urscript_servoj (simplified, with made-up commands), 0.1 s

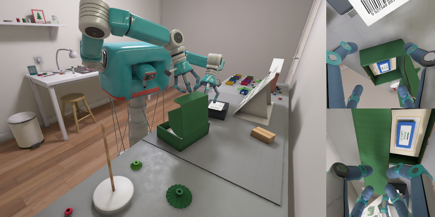R joints 118 43 -94 105 -84 62 130, 473 -28 238, 36 17 -92, -71 69 -15, 29, tips 0 -25 119, 21 0 118, 0 18 117, -25 0 119. L joints 59 55 -44 116 -96 76 102, 446 139 145, 16 -46 -87, 83 54 -13, 94, tips 0 54 124, 53 0 123, 0 -53 123, -53 0 123. Torso joints 384. Base. Camera 901 -561 464, -67 60 -43, 66 75 2
right: servoj([2.0591, 0.7440, -1.6346, 1.8252, -1.4700, 1.0759, 2.2605])
right: rq_move(195)
right: set_thumb([0.000, -0.025, 0.119])
right: set_index([0.021, 0.000, 0.118])
right: set_middle([0.000, 0.018, 0.117])
right: set_ring([-0.025, 0.000, 0.119])
left: servoj([1.0232, 0.9632, -0.7670, 2.0333, -1.6834, 1.3319, 1.7748])
left: rq_move(66)
left: set_thumb([0.000, 0.054, 0.124])
left: set_index([0.053, 0.000, 0.123])
left: set_middle([0.000, -0.053, 0.123])
left: set_ring([-0.053, 0.000, 0.123])
set_torso([0.384])
set_base([0.000, 0.000, 0.0000])

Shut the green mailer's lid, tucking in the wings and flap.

right: servoj([1.9829, 0.8802, -1.5477, 1.7975, -1.3394, 1.0357, 2.0392])
right: rq_move(104)
right: set_thumb([0.000, -0.049, 0.123])
right: set_index([0.048, 0.000, 0.123])
right: set_middle([0.000, 0.048, 0.123])
right: set_ring([-0.049, 0.000, 0.123])
left: servoj([1.0450, 0.9735, -0.6746, 1.9143, -1.5172, 1.3232, 1.6720])
left: set_middle([0.000, -0.054, 0.123])
left: set_ring([-0.054, 0.000, 0.123])
set_base([0.000, 0.000, 0.0001])
